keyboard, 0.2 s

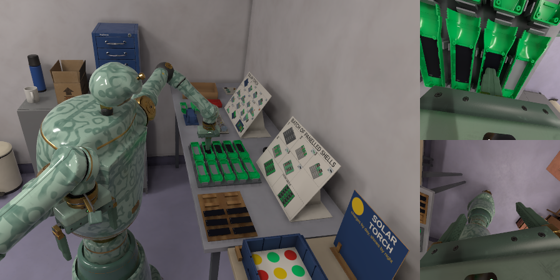R -246 578 502, 1 100 0, -64 1 -77, 110. L 35 854 1372, 0 100 0, -98 0 -18, 0. Base. Camera 895, 3 51 86, 100 -6 0

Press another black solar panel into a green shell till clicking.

L> f8
